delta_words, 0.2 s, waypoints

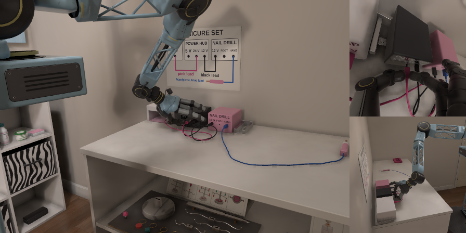R 47 379 1258, 67 68 30, 72 -50 -48, 6, tips 0 -17 158, 30 93 176, 0 12 160, -30 94 177. Base. Camera 420, -1 27 96, 100 4 0

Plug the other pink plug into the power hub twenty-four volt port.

R right 2 away 4 close 6t500510494i500500500m500486492r500500500 B500500500
